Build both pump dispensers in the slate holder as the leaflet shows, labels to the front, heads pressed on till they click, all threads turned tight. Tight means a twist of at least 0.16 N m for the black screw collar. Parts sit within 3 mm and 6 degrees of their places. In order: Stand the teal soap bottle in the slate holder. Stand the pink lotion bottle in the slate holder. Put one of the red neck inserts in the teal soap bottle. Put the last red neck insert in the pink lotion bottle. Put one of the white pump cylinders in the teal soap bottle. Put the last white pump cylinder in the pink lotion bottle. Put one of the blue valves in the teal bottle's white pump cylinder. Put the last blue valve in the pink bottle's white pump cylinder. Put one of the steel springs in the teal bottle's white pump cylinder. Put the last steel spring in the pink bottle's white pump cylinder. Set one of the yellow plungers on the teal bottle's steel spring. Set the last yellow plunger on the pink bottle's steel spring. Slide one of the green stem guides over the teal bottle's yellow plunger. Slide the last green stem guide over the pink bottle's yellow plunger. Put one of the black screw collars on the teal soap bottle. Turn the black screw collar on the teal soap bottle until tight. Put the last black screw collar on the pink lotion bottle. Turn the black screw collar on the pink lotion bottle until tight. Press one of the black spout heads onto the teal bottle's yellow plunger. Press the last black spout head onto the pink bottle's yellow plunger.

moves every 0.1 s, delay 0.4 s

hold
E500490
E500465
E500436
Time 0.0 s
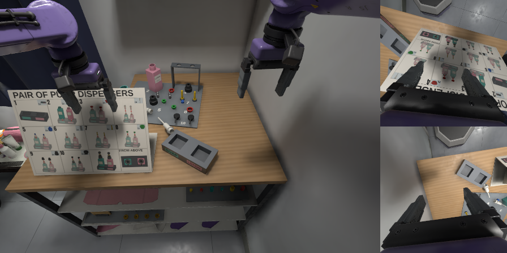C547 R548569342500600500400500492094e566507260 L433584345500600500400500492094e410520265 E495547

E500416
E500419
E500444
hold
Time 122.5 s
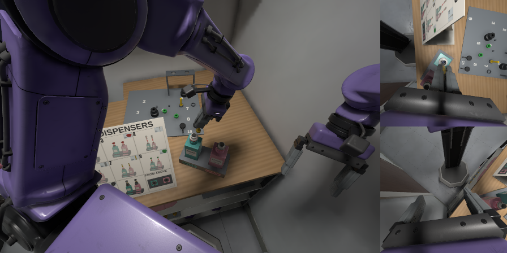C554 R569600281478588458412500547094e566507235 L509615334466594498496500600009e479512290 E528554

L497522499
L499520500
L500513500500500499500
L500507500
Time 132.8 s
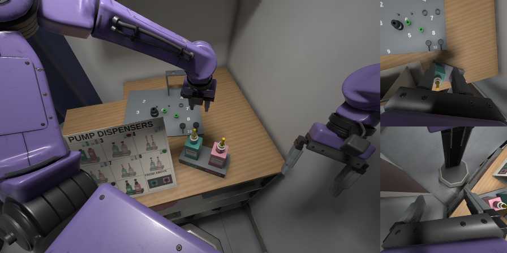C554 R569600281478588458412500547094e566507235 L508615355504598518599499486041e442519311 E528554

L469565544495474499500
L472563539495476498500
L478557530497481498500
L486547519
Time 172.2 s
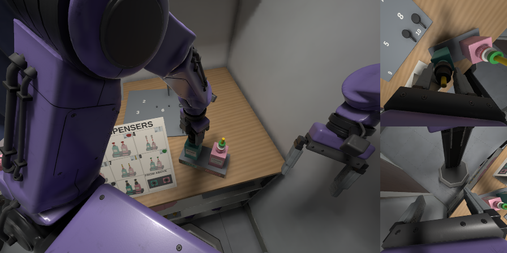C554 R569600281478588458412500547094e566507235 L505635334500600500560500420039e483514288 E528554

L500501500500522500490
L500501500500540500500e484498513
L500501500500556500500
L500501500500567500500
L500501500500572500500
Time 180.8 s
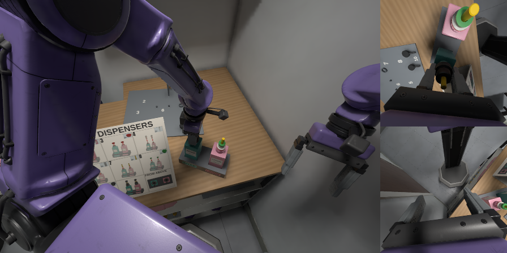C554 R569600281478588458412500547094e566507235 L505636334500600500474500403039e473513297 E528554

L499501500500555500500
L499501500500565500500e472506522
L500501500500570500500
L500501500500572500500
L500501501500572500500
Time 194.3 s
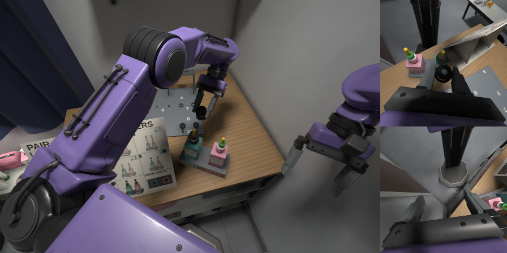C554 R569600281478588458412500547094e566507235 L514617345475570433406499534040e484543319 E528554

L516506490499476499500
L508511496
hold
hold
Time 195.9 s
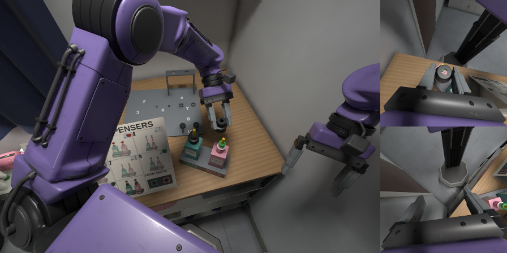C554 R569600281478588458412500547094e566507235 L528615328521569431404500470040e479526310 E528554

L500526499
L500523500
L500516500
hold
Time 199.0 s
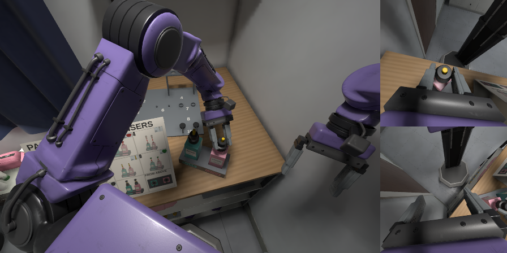C554 R569600281478588458412500547094e566507235 L530632322522569431405500470040e485533312 E528554

hold
L500503500
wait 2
L499502499500513500500
L497502499500527500500
L496502499500544500500
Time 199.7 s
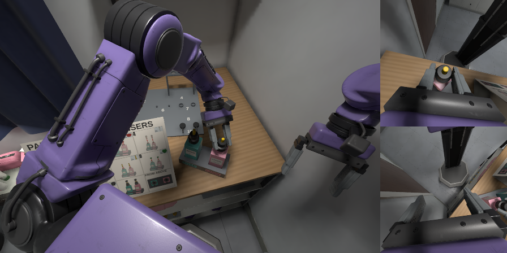C554 R569600281478588458412500547094e566507235 L530632323522569431405500470040e485534313 E528554

L495502499500554500500e525530501
L495503500500561500500e523532501
L495503501501564500500e519529501
L495503502500564500500e514525501
L495503504500564500500e512517497
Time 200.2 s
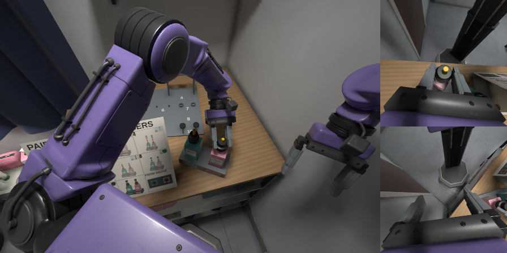C554 R569600281478588458412500547094e566507235 L529632322504569428400500494040e488538313 E528554

L496503505500564500500e508510497
L497503505500563499500e507500494
L499503505500558500500e502494494
L499503504499550500500
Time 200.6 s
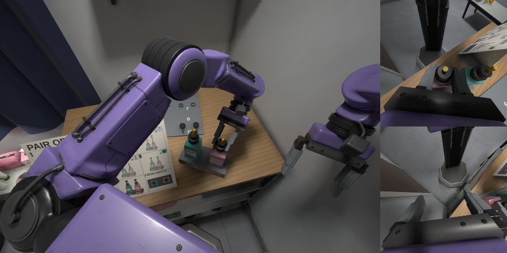C554 R569600281478588458412500547094e566507235 L527632323455569444422499562040e495548314 E528554

L500503503499533500500
hold
hold
hold
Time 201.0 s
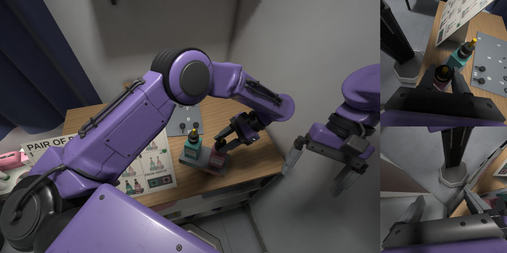C554 R569600281478588458412500547094e566507235 L526633324429569489484499599040e498549312 E528554

hold
L500503500500500499518
hold
hold
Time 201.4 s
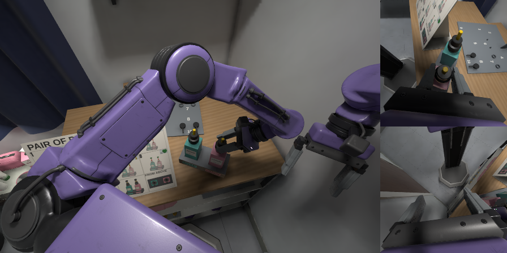C554 R569600281478588458412500547094e566507235 L527633325428569509512499599040e498547311 E528554

hold
L500499499500493495500
L500498498500479487500
L500498498500468481500
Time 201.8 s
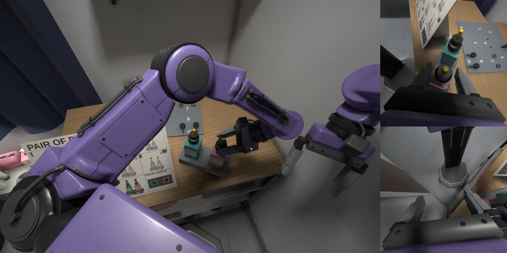C554 R569600281478588458412500547094e566507235 L527633325429569509512499599058e498547311 E528554

L501499498501463481500
L501500498503464484500e469488516
L502501498504464486500
L503501498505464488500
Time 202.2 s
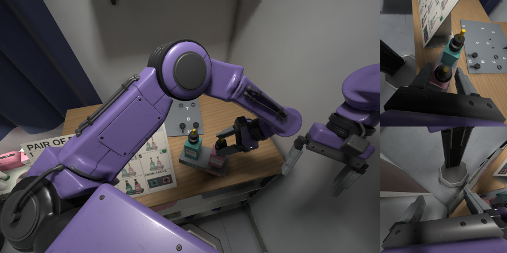C554 R569600281478588458412500547094e565507235 L527633325434575501499498600058e492544314 E528554

L504501499507464488500
L503501500508465489500
L503501501509465490500
L502501502510465491500e478481498
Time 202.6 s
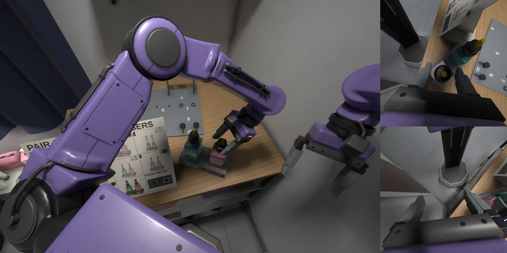C554 R569600281478588458412500547094e566507235 L527633324455587479457499590058e482539318 E528554

L502501501511465492500
L502501501512465493500
L501501501512465495500
L501501501513465496500
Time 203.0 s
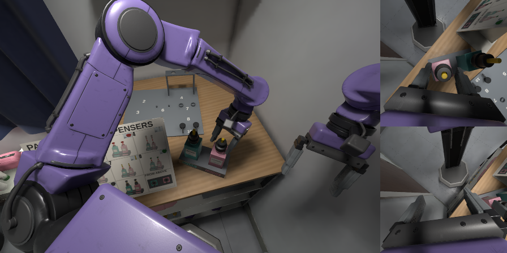C554 R569600281478588458412500547094e566507235 L528634324474593474427499569058e476535319 E528554

L501501501513465497500
L501501500513465499500
L500501501513465500500
L499501501511459502500e523486464
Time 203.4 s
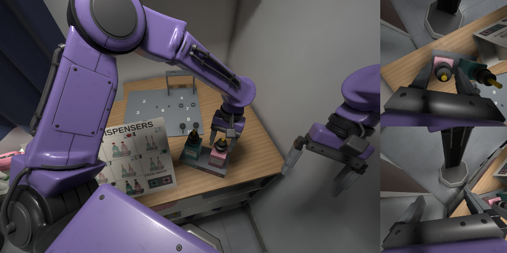C554 R569600281478588458412500547094e566507235 L529634324493598480405500533058e471527315 E528554

L499501500507448502500
L500501500503437501500
L500500500501431500500e520497474
L500500501500429500500e512499484
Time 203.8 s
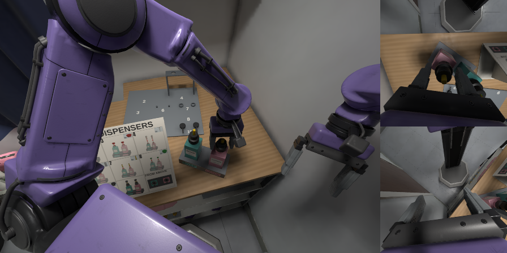C554 R569600281478588458412500547094e566507235 L529635324501600496401500486058e478518301 E528554

L500500500500429500500e509500488
L500500500500433500500
L500500500500440500500e509500488
L500500500500455500500
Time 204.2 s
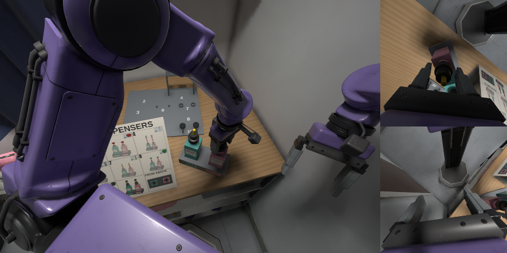C554 R569600281478588458412500547094e566507235 L529635325500600500428500430058e483517294 E528554

L500499500500474500500
hold
hold
hold
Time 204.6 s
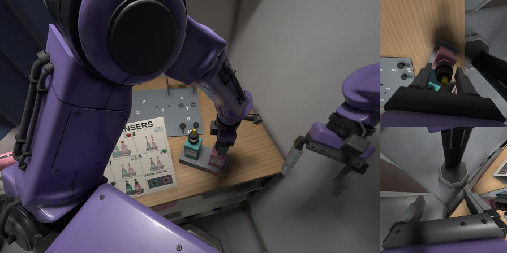C554 R569600281478588458412500547094e566507235 L529635325500600500501500400058e487517289 E528554

L500500500500501500475
hold
hold
hold
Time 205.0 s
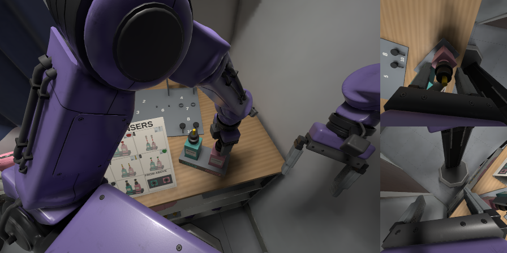C554 R569600281478588458412500547094e566507235 L529635325500600500524500403058e488517287 E528554

L500500500500502500500
L500501500500514500500
L500501499500529500490
L500502499500547500500e485500522
L500502500499560500500
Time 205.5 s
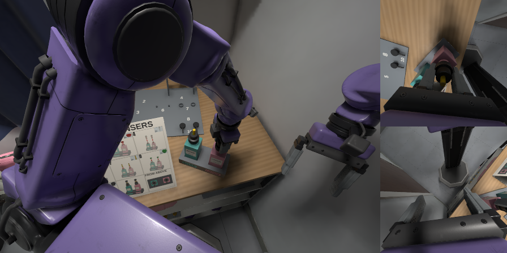C554 R569600281478588458412500547094e566507235 L529635325500600500523500403039e488517288 E528554

L500502500499568500500
L500502500499571500500
L500502499499571500500e477508530
L500502499500571500500
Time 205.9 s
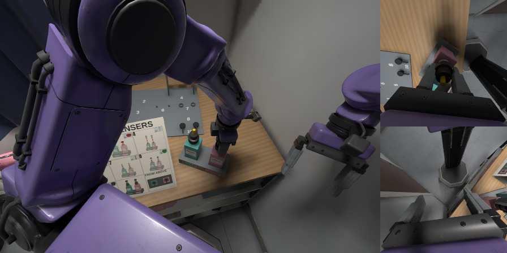C554 R569600281478588458412500547094e566507235 L529635325500600501495501400039e486517290 E528554

L500502499499571500500e475513532
L499502499499571500500
L499502500499571500500e475518533
L499502499499571500500
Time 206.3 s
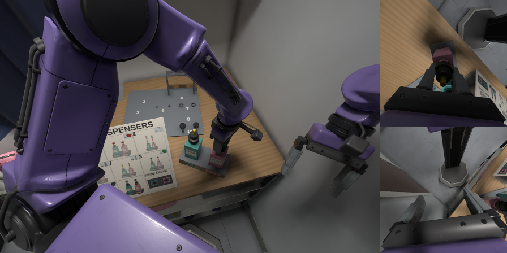C554 R569600281478588458412500547094e566507235 L529635325500600501424501435039e478518300 E528554

L500502499500571501500e477523531
L500502499500571501500
L499502500500571500500
L499502500499572500500
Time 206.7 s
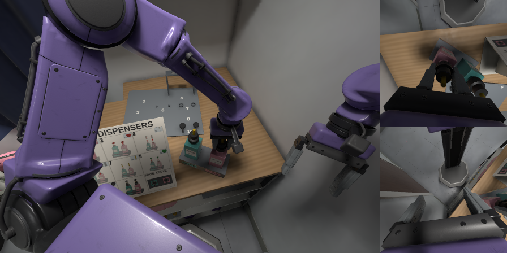C554 R569600281478588458412500547094e566507235 L529635325501600500403501524039e468523313 E528554

L499502500500572500500e481527522
L500502500500572500500
L499502500500571500500e484529519
L499502500500571500500
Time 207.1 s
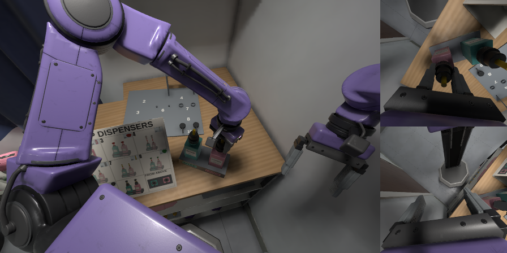C554 R569600281478588458412500547094e566507235 L529635325500600500444500583039e463529320 E528554

L499502500500571500500e486528515
L500502500500571500500
L500502500500571500500
L500502500500571500500e491525510
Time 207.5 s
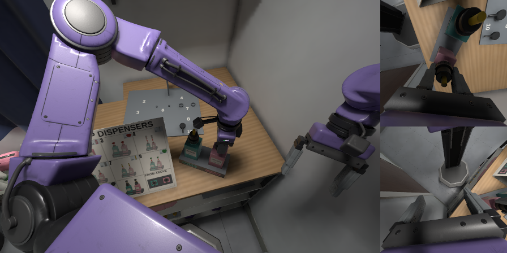C554 R569600281478588458412500547094e566507235 L529635325500600500535500594039e455540328 E528554

L499502500500572500500
L499502500500572500500e492525508
L499502500500572500500
L500502500500571500500e493523506
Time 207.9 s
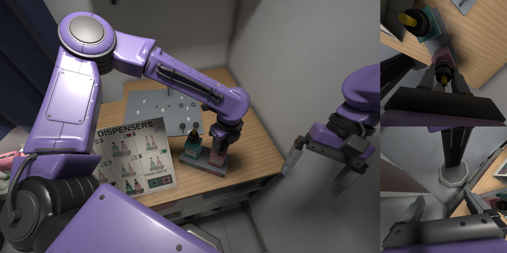C554 R569600281478588458412500547094e566507235 L529635325500600500589500546039e453546331 E528554

L500502500500571500500
L500502500499571500500e494524505
L500502500499571500500
L500502500499570500500e494524504
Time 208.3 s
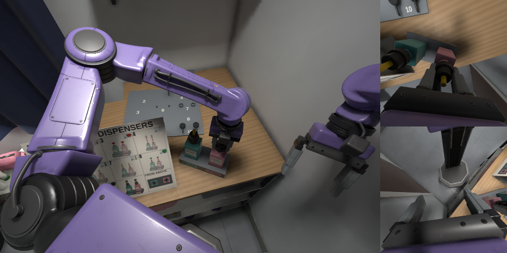C554 R569600281478588458412500547094e566507235 L529635325500600500593500464039e450554334 E528554

L500502499500565500500
L500502499500555500500
L500502499500536500500
L500501499499518500500
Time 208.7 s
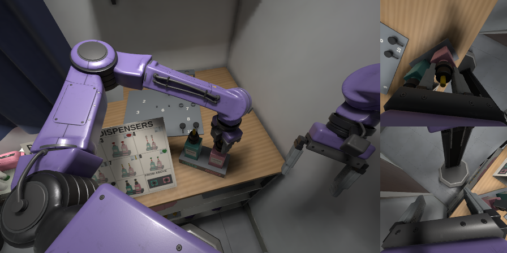C554 R569600281478588458412500547094e566507235 L529635325500600500526500403039e448563336 E528554

hold
hold
hold
L500501499499500500510
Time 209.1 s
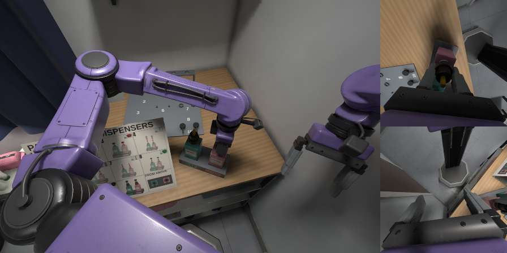C554 R569601281478588458412500547094e566507235 L529636325500600501467501405039e447567336 E528554

hold
hold
L500500500500500500500
L500500500500498500500
